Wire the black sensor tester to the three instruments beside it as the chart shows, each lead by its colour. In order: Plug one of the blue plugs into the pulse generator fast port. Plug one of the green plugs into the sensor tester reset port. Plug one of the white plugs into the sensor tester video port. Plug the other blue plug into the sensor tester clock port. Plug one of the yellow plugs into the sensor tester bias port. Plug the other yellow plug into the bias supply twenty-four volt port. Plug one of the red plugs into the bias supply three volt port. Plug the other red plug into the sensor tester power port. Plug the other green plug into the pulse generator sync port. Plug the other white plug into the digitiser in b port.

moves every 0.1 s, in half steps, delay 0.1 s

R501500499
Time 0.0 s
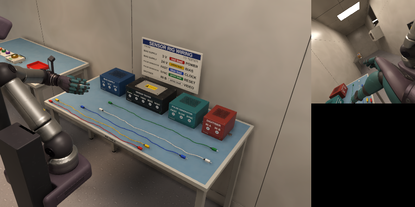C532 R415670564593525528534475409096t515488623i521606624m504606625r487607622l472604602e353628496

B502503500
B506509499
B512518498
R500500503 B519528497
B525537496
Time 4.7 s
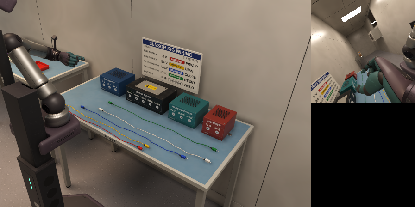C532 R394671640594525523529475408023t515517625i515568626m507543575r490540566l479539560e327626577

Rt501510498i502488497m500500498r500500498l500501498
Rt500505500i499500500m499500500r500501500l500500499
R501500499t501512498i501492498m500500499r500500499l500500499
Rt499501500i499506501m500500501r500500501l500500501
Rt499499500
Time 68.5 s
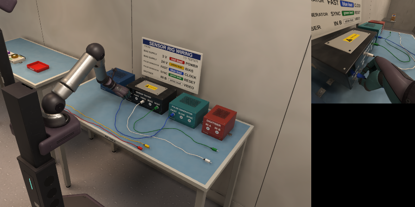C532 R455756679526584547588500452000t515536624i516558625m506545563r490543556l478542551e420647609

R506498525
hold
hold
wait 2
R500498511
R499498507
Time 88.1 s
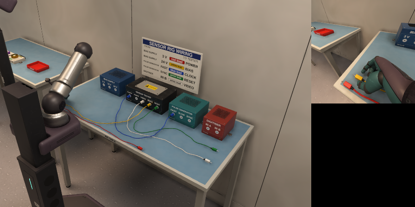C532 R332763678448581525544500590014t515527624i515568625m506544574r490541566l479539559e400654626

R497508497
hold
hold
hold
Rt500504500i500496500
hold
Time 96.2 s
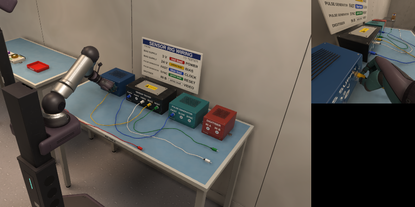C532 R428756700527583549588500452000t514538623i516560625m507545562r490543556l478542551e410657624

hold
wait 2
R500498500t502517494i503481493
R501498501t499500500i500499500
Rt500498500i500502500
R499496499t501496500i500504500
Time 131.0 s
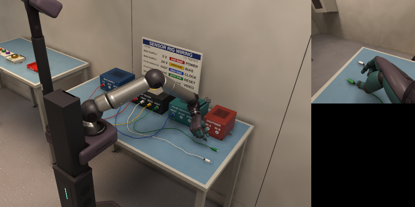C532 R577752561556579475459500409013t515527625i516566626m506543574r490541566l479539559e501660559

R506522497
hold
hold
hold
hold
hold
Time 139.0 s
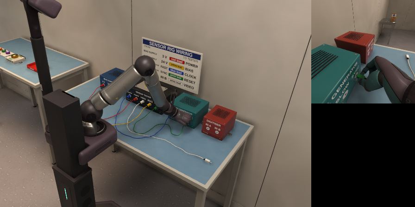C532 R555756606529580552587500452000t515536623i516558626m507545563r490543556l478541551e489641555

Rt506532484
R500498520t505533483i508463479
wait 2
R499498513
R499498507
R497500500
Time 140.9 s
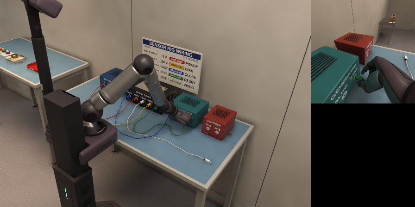C532 R554753605529580552588500452008t516531624i515564626m507545563r490542557l478541551e487638553

R494458424500540500500m500498505l500499503e460464495
R500476426500546500500i500499500m500499504r500500504e475478503
R504490431500548500500m500499504r500500502l500500502
R505496435500548500500r500500502
R507498436500548500500m500501502l501500502
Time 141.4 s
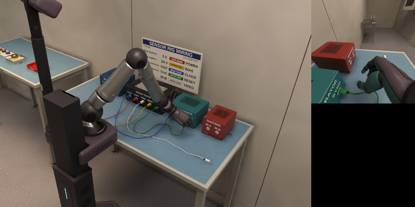C532 R554745588544580541568500426013t515526625i515567625m507542572r490541564l478539557e479631552

R507498436500548500500r500500502l501500502
R508498438500548500500
R508498438500546500500m499501501
R508500438500546500500
R509500436500548500500
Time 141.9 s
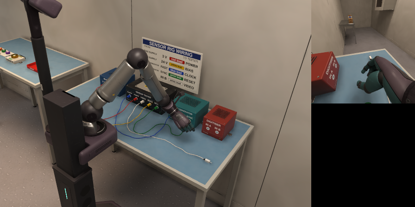C532 R556745574556580523538500407014t515526625i515567625m506543574r490541566l479539560e480632554

R509500436499548501500
R509500436499548501500
R509498436500548500500
R509500436499548499500
R511504438499548499500
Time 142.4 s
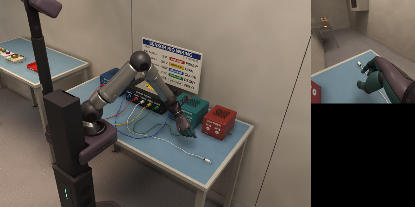C532 R559745559560580502502500400014t515526625i515567625m506544574r490541566l479539560e483635554

R514508438500546500500
R515516436500546500500
R518522436500544500500
R521534442500540500500
R522544449500532500500
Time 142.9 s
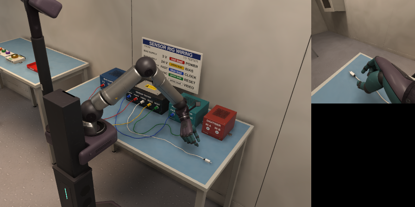C532 R562748545557580481468500405014t515526625i515567625m506544574r490541566l479539560e490641552

R520546463500522500500
R515542476500512500500
R508526489
R503514494
hold
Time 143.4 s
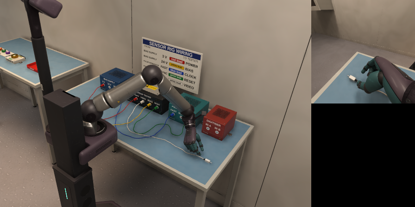C532 R566756538554580474456500410014t515526625i515567625m506544574r490541566l479539560e497651551

hold
hold
R514508491
R531520483
R541534479
R539540480
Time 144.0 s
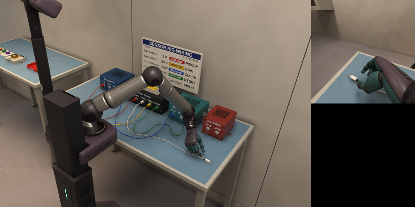C532 R568758538554580474456500410014t515526625i515567625m506544574r490541566l479539560e499653551

R527540487
R514532491
R504520496
hold
hold
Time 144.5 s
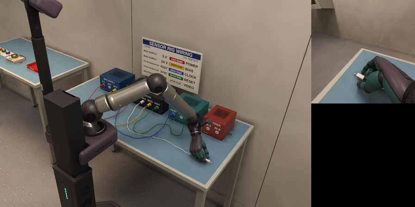C532 R574766534554580474456500410014t515526625i515567625m506544574r490541566l479539560e503662551

hold
Rt500506500i500495500
hold
Rt499506500i500495500
Rt499506500i500495500
Rt500505500i501495500
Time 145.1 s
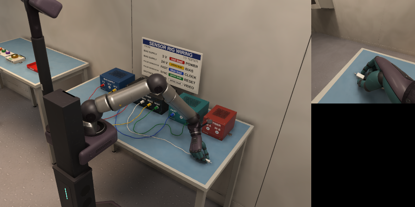C532 R574767534554580474456500410006t516532625i515563625m506544574r490541566l479539560e503662551

Rt500506499i501495500
Rt500504499i501497499
Rt500510497i501491497m500500498r500500498l500500498
Rt500510496i501490496m500500497r500500497
Rt500508497i501492497l501500497
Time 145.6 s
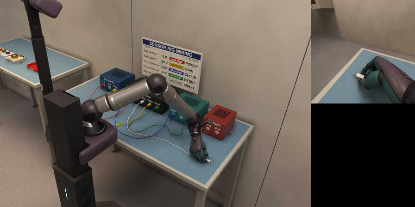C532 R574767534554580474456500410001t516535625i516560626m506544574r490541566l479539559e503662551

R497488500m500500497r500500497
R497466500i501493498m500500497r500500497l501501497
R499442504500492500500t501508498m500500497r500500497
R500420508500478500500
R501420513500466500500m500500497r500500497l500500498
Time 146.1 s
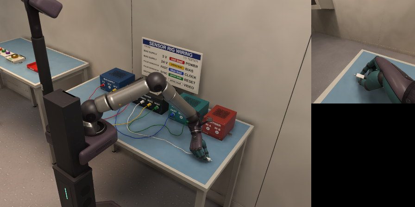C532 R574762534554580474457500410001t515536624i516559625m506544569r490541561l479540555e501658550

R502432516500458500500
R502454518500454500500
R502470521500452500500m500500497r500501498l500501499
R503480523500452500500
R503484523500452500500
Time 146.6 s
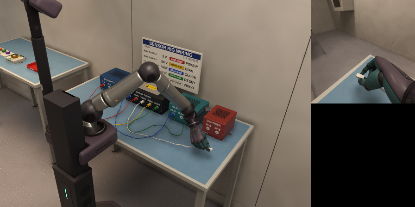C532 R576750538559580489482500402001t515536624i516560625m506544566r490540559l479540553e493644547

R504486524501452499500t502508498r499501499l500501499
R504490527501452499500
R506492528500452500500e486480483
R506494531500452500500e490486482
R507496532500452500500
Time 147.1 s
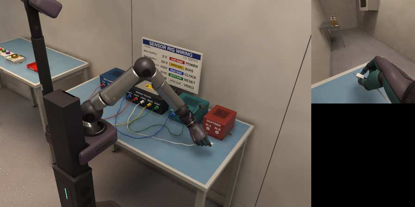C532 R577747545558580513522500402001t516536625i516560625m506544564r490542557l478542552e488638545

R509498534501452499500
R509500534500452500500i502492497
R510500535500452500500i501492498
R510502538500452500500r500501499
R512504540500452500500
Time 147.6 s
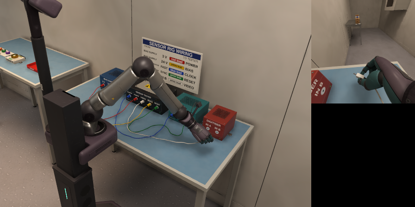C532 R579747553550580533555500417001t516536625i516559625m506544564r490542557l478542552e487637541

R514510542500454500500m500501499
R520518545500454500500t501509497i502491497
R526528551500460500500t501511496i502489496
R534536554500470500500t501513495i502487495
R534534554500482500500t501514495i502486495
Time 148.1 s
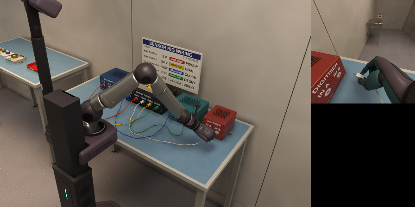C532 R583750564535581547580500440001t516536624i516559625m506545563r490543556l478542551e491641533

R533526549t500509497i501491497l500500499
R523512537t500507498i501493498
R511504520
Rl501500501
hold
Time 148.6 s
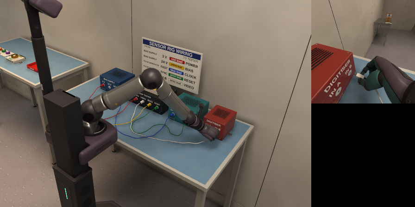C532 R589756573531581550585500447002t516536624i516559625m506545563r490543556l478542551e496648537

hold
R500498503497496500500
R503496508496492501500
R506496511497492503500
R506496511
R506498511
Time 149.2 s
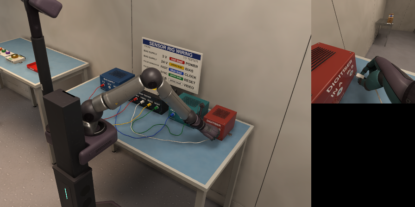C532 R590756574530582549586500449002t516535624i516559625m506545563r490543556l478542551e497649539

R503498508
R501498504
hold
hold
hold
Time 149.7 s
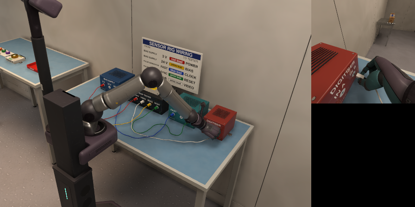C532 R591756576528582550587501450002t516535624i516559625m506545563r490543556l478542551e497649541

R499498504499498499500t501512496i502488496m500499501r500500501
R500498508499496499500t502517494i503484494
R501498513500494500500i503483493r500500499
R502498516m500501499r500500499
R503498517t502520493i504480492l500500499
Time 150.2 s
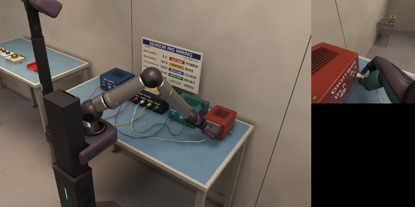C532 R592756577528582550587500451000t516536624i516559625m506544564r490543557l478542552e497649541

R503498520t502524490i504477490
R503498520t503527488i505473487
R502498524t504530485i503470484
R502498527t505533483i505467482
R502500527t507535482i508466481
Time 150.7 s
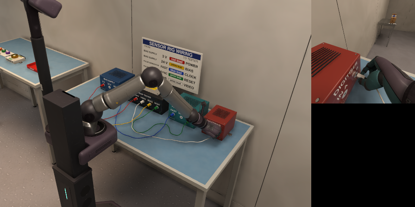C532 R593756578527582550588500452000t514537624i516559625m506545563r490543556l478542551e497650544

Ri507466481
R500500525t506535482
R500500523
hold
hold
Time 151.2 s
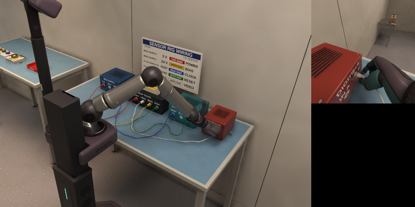C532 R593756579528582549587500451000t514537624i516559625m506545563r490543556l478542551e497650546

R497498514
R499498507
R497500500
R497500497
R497500497
hold
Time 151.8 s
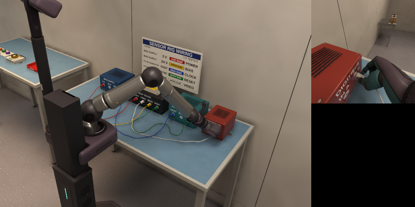C532 R593756579527582550588500452000t515537624i516559625m506545563r490543556l478542551e497650544

R497498500500498500500
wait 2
Rt502519493i503482493
R499498501t499500500i500499500
Rt500498500i500502500
R494496500t500496500i500504500
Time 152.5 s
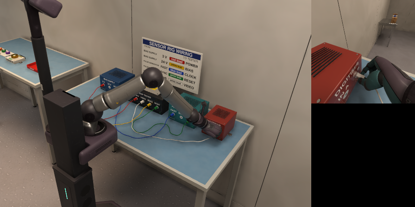C532 R593756579527582550588500453001t515536624i516559625m506545563r490543556l478542551e498650543

R483480489t501489500i500510500m500500502r500499502l500499501
R466460478t500476499i499525499m500498506r500499504l501497503
R439442465501504499500t500477500i499523500m500499504l501498505
R411436462t500485500i500514500m500499508r500499506
R389438464500506500500i500503500r500499505l500500502
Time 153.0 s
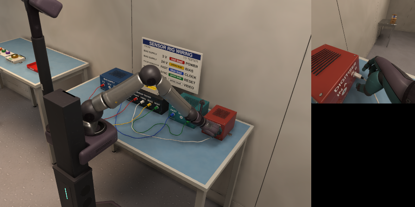C532 R589751576527582550588500452032t515515624i515582625m506544567r490542560l479539554e494644540

R380442468500506500500m500500506r500499504l500501503e421422461
R374448471500506500500e415426469
R371452474500508500500r500500502l500500502e412430475
R370456475500508500500l500500501e407434486
R370458478500508500500
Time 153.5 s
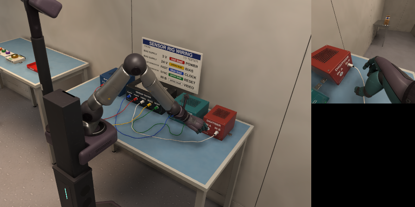C532 R564738569530582549585500448040t515509624i515585625m506544574r490540565l478540558e477628532

R371462480500506500500l501500501
R375464481500506500500
R387470484501506501500
R402474485501506501500l500499501
R424480489
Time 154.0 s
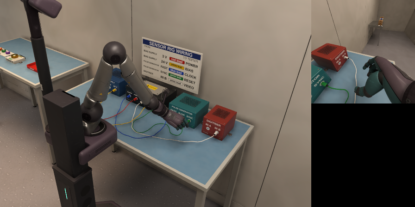C532 R537730565533582547582499443040t515509624i515585625m506544574r490541566l479540559e455616532

R442486490499504501500
R466492495
hold
R496498499
hold
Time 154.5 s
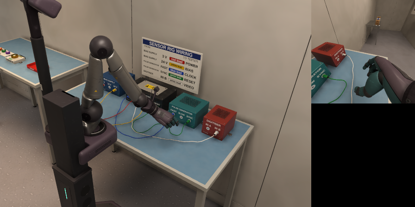C532 R525727563534582546581499441040t515509624i515585625m506544574r490541566l479539560e443612535

hold
hold
R500500500
hold
hold
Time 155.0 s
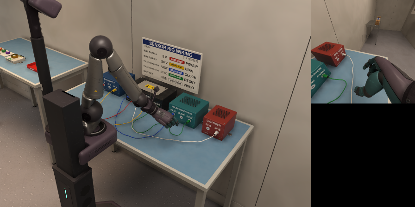C532 R525727563534582546581500441040t515509624i515585625m506544574r490541566l478539560e443612535

hold
hold
hold
hold
hold
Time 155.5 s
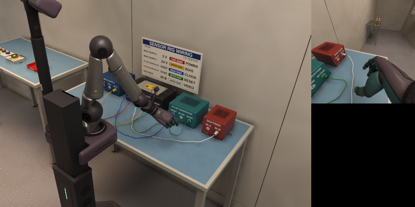C532 R525727563534582546581500441040t515509624i515585625m506544574r490541566l479539560e443612535

done
